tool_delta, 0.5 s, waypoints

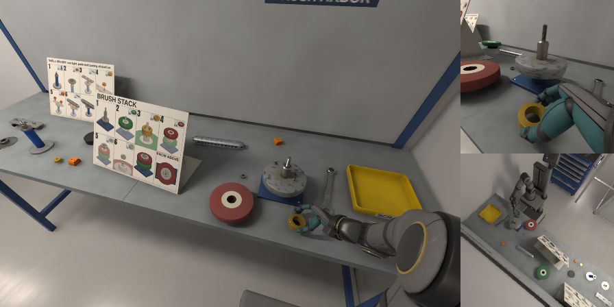R 214 595 327, -63 78 7, 10 -1 99, 44, tips 12 12 104, 18 68 105, 3 68 105. Base. Head 16 43. Camera 624, 0 68 73, 100 0 0

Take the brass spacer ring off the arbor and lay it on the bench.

R493500508500500500486t501509500i500494500m501496500 B500500500 E499500
